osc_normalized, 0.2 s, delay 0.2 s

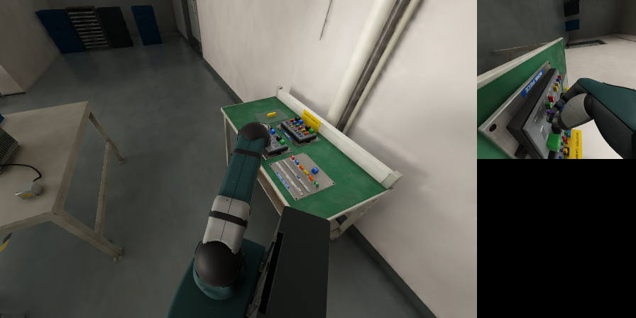R 115 -766 877, -42 -50 -76, 69 -72 9, 0, tips 15 38 124, 16 54 125, 7 44 63. Base. Head -68 46. Camera -30 98 1618, 26 -64 -72, -93 -38 0

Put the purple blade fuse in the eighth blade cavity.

[-0.001, -0.001, -0.010, 0.000, 0.000, 0.000, 1.00, 0.000, 0.000, 0.000, -0.006, 0.007, 0.006, 0.000, 0.007, 0.001, 0.000, 0.000, 0.000, 0.000, 0.000]
